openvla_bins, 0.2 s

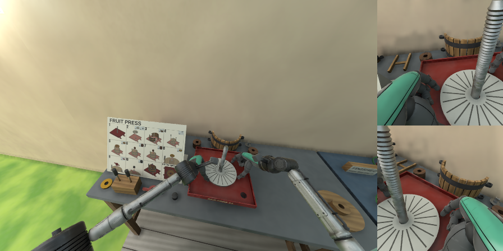R 236 214 627, -46 73 51, -7 -60 80, 50, tips 15 2 124, 15 91 125, 6 44 74, -10 41 66, -21 39 60. L 82 220 614, 47 68 57, 10 60 -79, 50, tips 15 -3 125, 15 -92 125, 6 -44 74, -10 -41 66, -22 -39 59. Base. Camera 624, 0 -80 -60

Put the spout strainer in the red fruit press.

126 111 116 128 129 129 85 128 136 128 128 120 128 128 128 128 128 128 128 128 128 128 130 110 115 128 128 128 132 128 128 128 128 128 128 128 128 128 128 128 128 128 128 128 128 128 128
